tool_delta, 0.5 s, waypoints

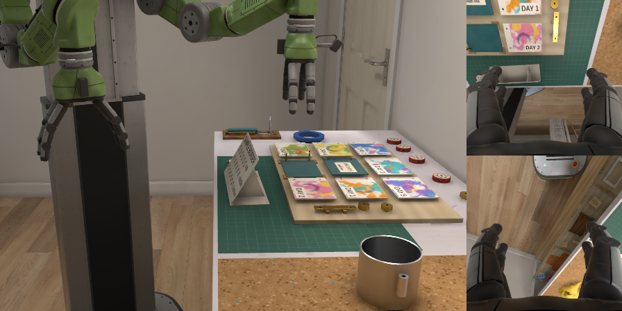R -282 277 911, 0 100 0, 88 0 47, 126, tips 18 -74 147, 18 74 147, -18 74 147, -18 -74 147. L 143 229 1101, -1 100 0, 0 0 -100, 126, tips 18 74 147, 18 -74 147, -18 -74 147, -18 74 147. Base. Camera 490, 0 31 95, 100 0 0

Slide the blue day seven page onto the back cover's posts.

R500500500500500500500 L618346493501501434500 B500500500
